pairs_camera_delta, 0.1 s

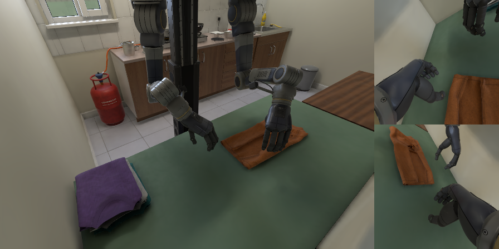R 57 67 639, 6 80 60, 96 11 -24, 43, tips 15 18 125, 21 76 126, 4 75 125, -12 76 121, -27 78 109. L 287 62 620, 1 82 57, 38 -53 76, 50, tips 15 -15 124, 21 -80 125, 4 -81 125, -13 -82 122, -28 -84 109. Base. Camera 1354, -2 -79 -61

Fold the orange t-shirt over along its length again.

R: position x=+13 y=-8 z=+12 rotation rx=-0.5 ry=-6.1 rz=-5.1 grip=+1 thumb thumb_x=+0 thumb_y=+0 thumb_z=+0 index index_x=+0 index_y=+0 index_z=+0 middle middle_x=+0 middle_y=+0 middle_z=+0 ring ring_x=+0 ring_y=+0 ring_z=+0 little little_x=+0 little_y=-1 little_z=+0 | L: position x=-8 y=+2 z=+0 rotation rx=+0.5 ry=+4.1 rz=+3.6 grip=-8 thumb thumb_x=+0 thumb_y=-8 thumb_z=-1 index index_x=+0 index_y=+5 index_z=+0 middle middle_x=+0 middle_y=+4 middle_z=+0 ring ring_x=+0 ring_y=+3 ring_z=+0 little little_x=+0 little_y=+2 little_z=+0 | base forward=+0 left=+0 turn_left=+0.0
